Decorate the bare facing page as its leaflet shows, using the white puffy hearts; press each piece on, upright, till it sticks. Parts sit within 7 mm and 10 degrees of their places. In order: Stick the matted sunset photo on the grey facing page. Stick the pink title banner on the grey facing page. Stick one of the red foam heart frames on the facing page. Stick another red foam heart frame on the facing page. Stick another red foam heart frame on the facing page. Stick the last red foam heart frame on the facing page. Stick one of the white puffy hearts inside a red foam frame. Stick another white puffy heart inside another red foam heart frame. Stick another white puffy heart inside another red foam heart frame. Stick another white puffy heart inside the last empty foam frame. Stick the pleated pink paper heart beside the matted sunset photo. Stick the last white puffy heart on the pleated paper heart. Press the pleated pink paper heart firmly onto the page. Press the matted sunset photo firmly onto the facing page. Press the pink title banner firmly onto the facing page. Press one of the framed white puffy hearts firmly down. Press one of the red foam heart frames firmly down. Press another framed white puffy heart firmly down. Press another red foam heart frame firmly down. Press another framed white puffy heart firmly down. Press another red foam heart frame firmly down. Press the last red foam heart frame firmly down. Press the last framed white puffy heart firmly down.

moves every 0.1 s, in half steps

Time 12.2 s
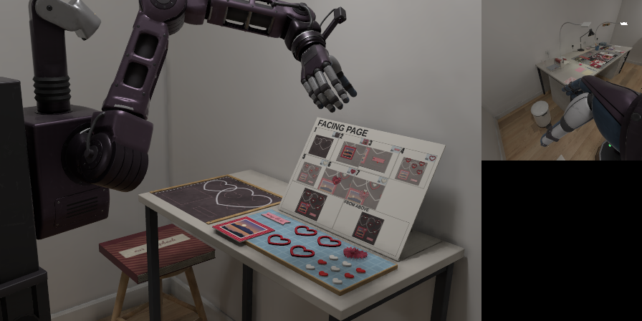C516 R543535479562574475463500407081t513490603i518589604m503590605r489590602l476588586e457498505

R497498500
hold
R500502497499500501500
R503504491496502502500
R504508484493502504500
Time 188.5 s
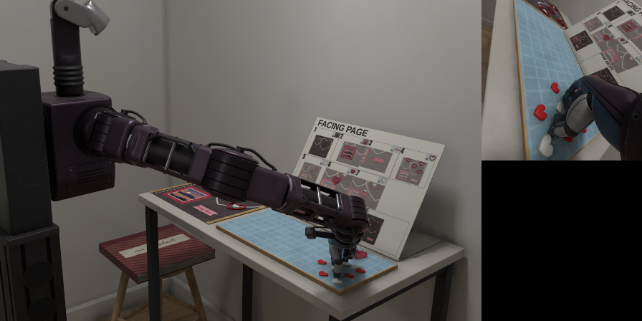C516 R549638511500600502510498599017t514519590i514561591m506536562r492534555l482532550e491570470

hold
Rt500505500i500495500
hold
hold
Ri500495500
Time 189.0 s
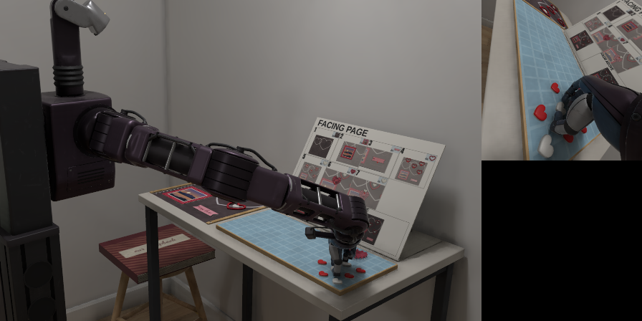C516 R549639511500600502510498599011t514523590i514556591m506536562r492534555l482532550e491570470

hold
Rt500501500i500495500
Rt500502500i500499500
Rt500501500
Rt500501499i500497499m500500499r500500499
Rt501502498i501495498m500500497r500500497l500500498
Rl501500498
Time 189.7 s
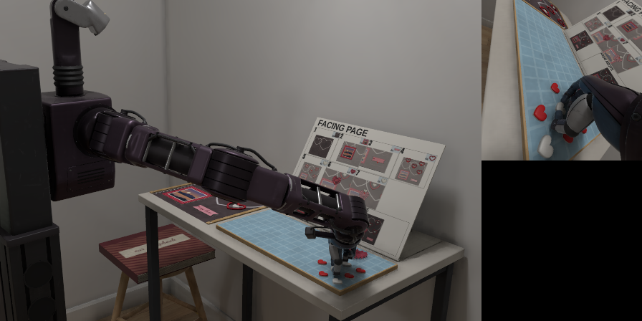C516 R549638511500600502510498599008t514524590i515553592m506537562r492534555l482532550e491570470

Rt500504499i501495498m500500497
R497498500m500500497r500500498l501500498
R497496500r500500498
R499494501m500500497r500500498l500500498
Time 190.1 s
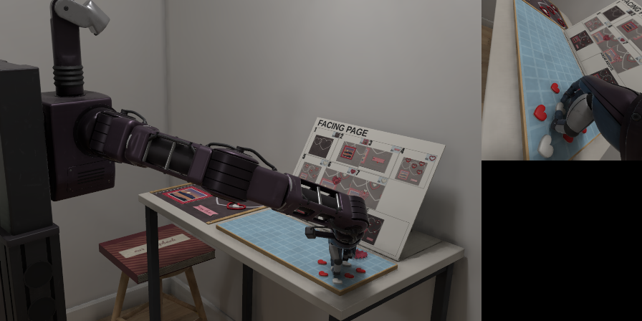C516 R549638511500600502510498599008t514524591i515553592m506537558r492534552l483532547e491570470

R499492501
R499490501m500500498r500501498l500501498
hold
hold
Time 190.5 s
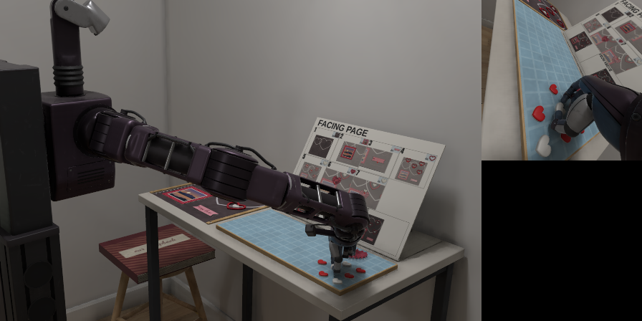C516 R549637511500600502510498599008t514524591i515553592m506537555r492534550l482533545e491569470

hold
R497496506t501504498m500501499r499501499l500501499
R495494511
R491494516
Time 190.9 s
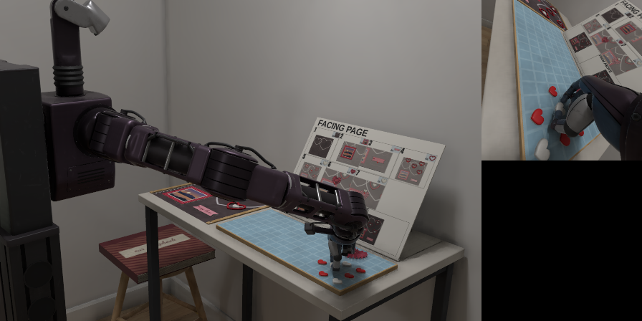C516 R549636512500600502510498599009t515524591i515553592m506537554r491535549l482534544e491569470

R488496522
R487496526
R485498530
R482498533
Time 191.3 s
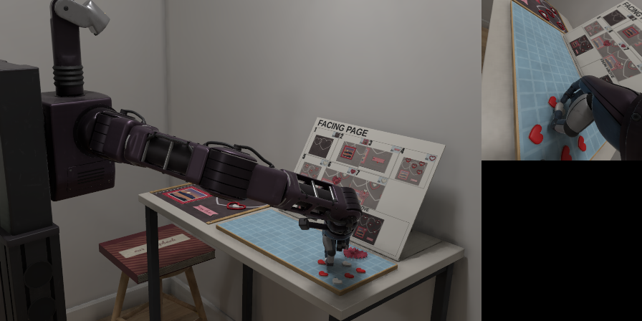C516 R546636518500600502510498599009t515524591i515553592m506538554r491535548l482534544e490569469

R480500536
R478498540
R477498544
R476498549
